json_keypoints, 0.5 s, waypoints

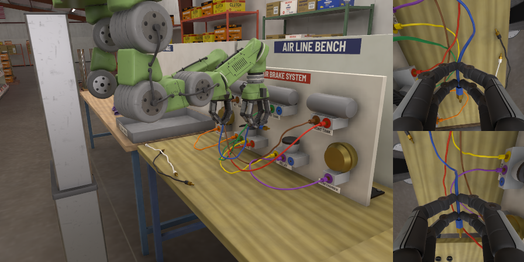R 508 -74 1069, 1 -2 -100, 100 0 1, 0, tips 19 -10 145, 18 5 144, -18 8 144, -18 -7 144. L 495 150 1036, 0 -1 -100, -98 22 0, 0, tips 18 4 147, 18 -8 148, -18 -7 149, -18 9 148. Base. Camera -136 -919 1360, 42 86 -28, 89 -44 -4
{"right": {"points": [507.2, -71.0, 1188.9, 497.8, -73.9, 1068.8, 517.8, -73.9, 1068.9], "thumb": [18.5, -9.7, 145.1], "index": [18.4, 5.1, 144.1], "middle": [-18.4, 7.7, 144.3], "ring": [-18.4, -7.5, 144.1]}, "left": {"points": [495.1, 151.1, 1155.6, 485.4, 152.0, 1035.5, 505.0, 147.7, 1035.6], "thumb": [18.4, 3.8, 146.9], "index": [18.4, -7.6, 148.2], "middle": [-18.4, -7.5, 148.6], "ring": [-18.4, 8.9, 148.5]}, "base": [0.0, 0.0, 0.000]}

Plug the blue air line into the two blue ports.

{"right": {"points": [513.0, -71.4, 1186.4, 503.2, -74.2, 1066.4, 523.2, -74.3, 1066.5], "thumb": [18.5, 4.3, 138.1], "index": [18.4, -12.1, 134.8], "middle": [-18.4, -11.1, 134.3], "ring": [-18.4, 11.5, 134.1]}, "left": {"points": [500.6, 150.9, 1153.1, 490.5, 151.9, 1033.1, 510.0, 147.5, 1033.1], "thumb": [18.4, -15.1, 136.3], "index": [18.4, 21.4, 130.8], "middle": [-18.4, 23.9, 130.7], "ring": [-18.4, -22.7, 130.5]}, "base": [0.7, 0.0, 0.000]}
